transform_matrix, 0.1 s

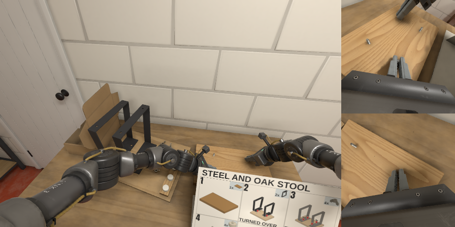R 726 -275 40, 40 40 -83, 71 -71 0, 7. L 624 -103 40, 33 -72 -61, -91 -42 0, 7. Base. Camera 135 16 723, 78 14 -60, 18 -98 0
right matrix: 0.588 0.705 0.396 0.726 0.584 -0.709 0.396 -0.275 0.560 -0.002 -0.829 0.040; gripper: 0.007
left matrix: 0.260 -0.906 0.335 0.624 -0.554 -0.424 -0.716 -0.103 0.791 0.000 -0.612 0.040; gripper: 0.007
base: 0.000 0.000 0.000

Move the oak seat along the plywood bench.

right matrix: 0.589 0.705 0.395 0.726 0.583 -0.709 0.396 -0.275 0.560 -0.003 -0.829 0.048; gripper: 0.000
left matrix: 0.260 -0.905 0.336 0.624 -0.554 -0.425 -0.716 -0.103 0.791 0.000 -0.612 0.048; gripper: 0.000
